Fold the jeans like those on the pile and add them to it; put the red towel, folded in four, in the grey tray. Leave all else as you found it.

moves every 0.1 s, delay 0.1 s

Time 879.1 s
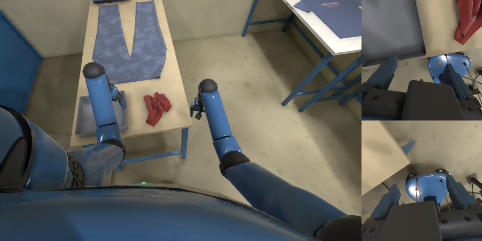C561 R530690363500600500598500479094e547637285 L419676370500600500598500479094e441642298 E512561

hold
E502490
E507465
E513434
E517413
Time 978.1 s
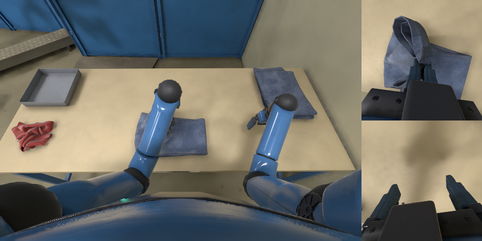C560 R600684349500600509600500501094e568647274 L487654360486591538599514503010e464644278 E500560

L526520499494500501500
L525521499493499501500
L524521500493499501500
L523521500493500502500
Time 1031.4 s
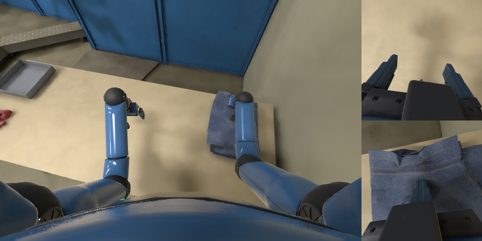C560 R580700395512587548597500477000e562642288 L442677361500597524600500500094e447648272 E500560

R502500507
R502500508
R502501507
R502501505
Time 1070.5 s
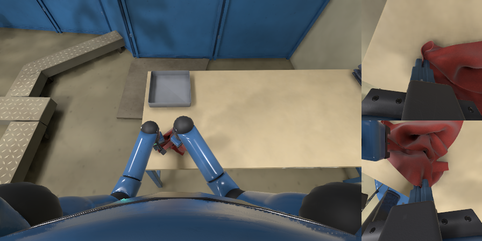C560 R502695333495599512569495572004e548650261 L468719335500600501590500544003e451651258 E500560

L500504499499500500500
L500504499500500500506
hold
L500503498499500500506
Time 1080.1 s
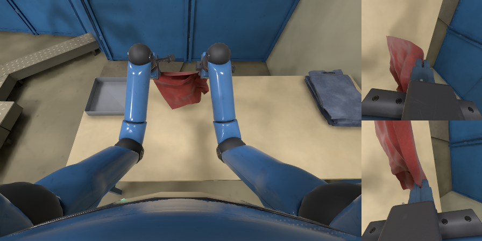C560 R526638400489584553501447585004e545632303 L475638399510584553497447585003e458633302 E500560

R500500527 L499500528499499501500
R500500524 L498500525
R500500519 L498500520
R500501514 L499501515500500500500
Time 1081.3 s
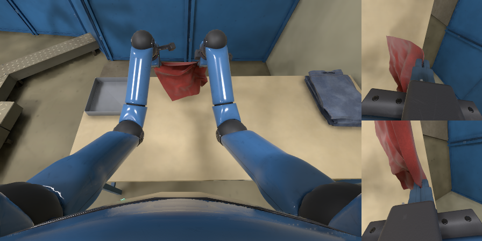C560 R526638413490585552502448585004e544624312 L475638412509585552496448585003e458625311 E500560

hold
hold
hold
hold
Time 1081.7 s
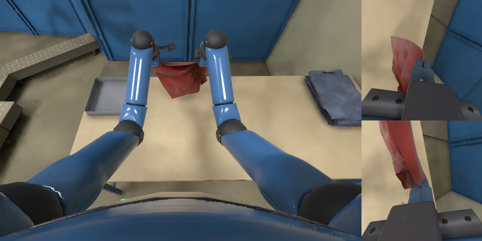C560 R526638413490585552502448585004e545624312 L475638412509585552496448585003e458625311 E500560

hold
hold
hold
hold
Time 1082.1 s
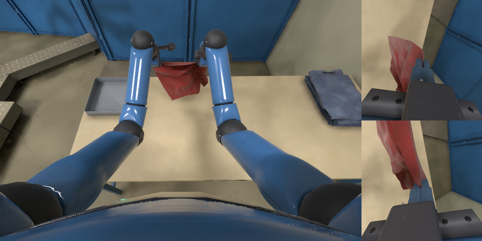C560 R526638413490585552502448585004e545624312 L475638412509585552496448585003e458625311 E500560

hold
hold
hold
hold
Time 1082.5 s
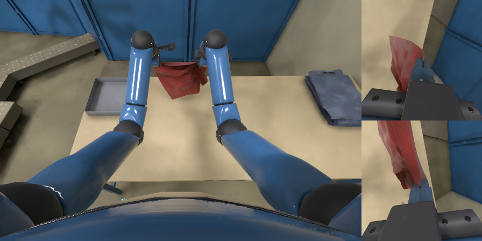C560 R526638413490585552502448585004e544624312 L475638412509585552496448585003e458625311 E500560

hold
hold
hold
hold
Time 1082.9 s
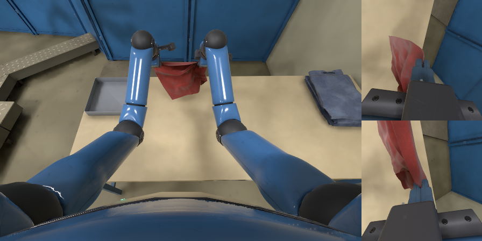C560 R526638413490585552502448585004e545624312 L475638412509585552496448585003e458625311 E500560

hold
hold
hold
hold
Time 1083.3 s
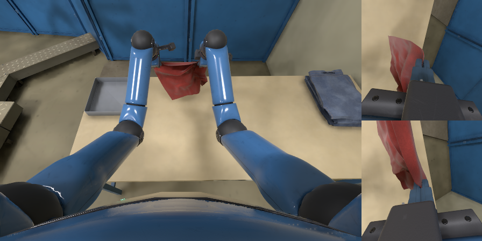C560 R526638413490585552502448585004e545624312 L475638412509585552496448585003e458625311 E500560

hold
hold
hold
hold
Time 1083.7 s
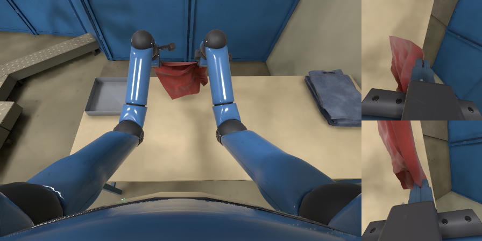C560 R526638413490585552502448585004e545624312 L475638412509585552496448585003e458625311 E500560

hold
hold
hold
hold
hold
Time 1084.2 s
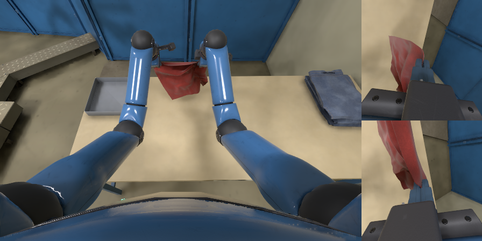C560 R526638413490585552502448585004e545624312 L475638412509585552496448585003e458625311 E500560

hold
hold
hold
R500507499 L499507499
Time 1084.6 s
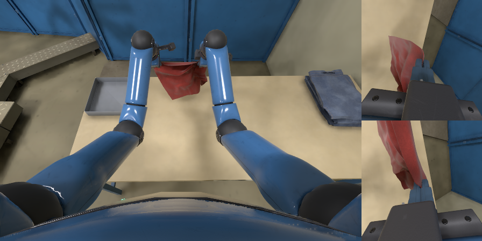C560 R526638413490585552502448585004e545624312 L475638412509585552496448585003e458625311 E500560

R501513499 L499513499
R501519497 L499519497
R501523496 L500524496500500501500
R501527494 L500527494
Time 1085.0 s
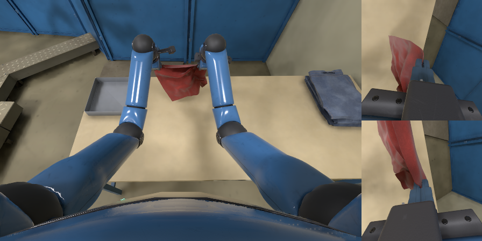C560 R526645412490585552502448585004e545627309 L475645412509585552496448585003e458628308 E500560

R501527492 L499528492
R501526489501500500500 L499527489501500501500
R501524487 L499526486
R501524483501500500500 L499524483501500500500
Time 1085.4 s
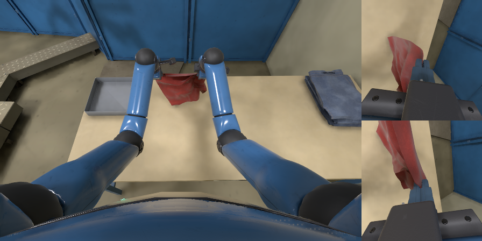C560 R526655409490585552502448585004e546631304 L475655409509584553497447585003e458632303 E500560

R501523480502500500500 L500523480502500500500
R501522478 L500523477
R501522476 L499522476
R500521475501501500500 L499522475501499501500
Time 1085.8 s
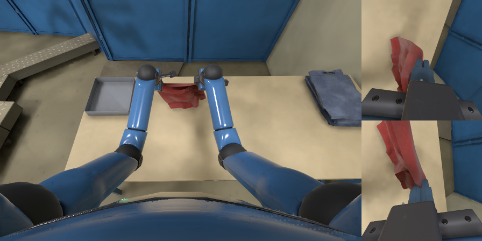C560 R526665401489583554502446584004e547638294 L476665401509583554497446584003e457639293 E500560

R500521474502501500500 L499522475
R501521475 L499522475501500500500
R501521476501500499500 L499521475501500500500
R501521476 L499521476
